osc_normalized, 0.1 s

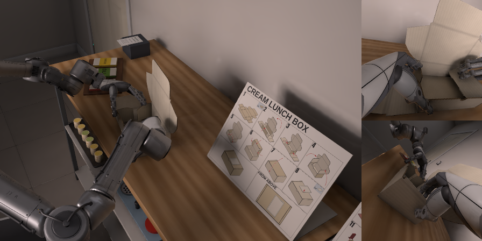R 674 -110 62, 32 42 -85, -4 90 43, 38, tips 15 26 133, 25 78 135, 6 82 135, -11 77 131. L 628 85 70, 18 -75 -64, -98 -20 -5, 104, tips 9 11 133, 27 -112 135, 6 -114 135, -11 -115 130. Base. Camera 418 -1110 920, 26 75 -60, 94 -33 0

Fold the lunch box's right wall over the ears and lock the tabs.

[0.004, 0.001, -0.010, -0.072, -0.079, -0.028, 0.36, 0.000, 0.000, 0.000, 0.000, 0.000, 0.000, 0.000, 0.000, 0.000, 0.000, -0.006, 0.000, 0.000, 0.000, 0.000, 0.000, 0.000, 0.000, -1.00, 0.000, 0.000, 0.000, 0.000, 0.000, 0.000, 0.000, 0.000, 0.000, 0.000, 0.000, 0.000, 0.000, 0.000, 0.000]
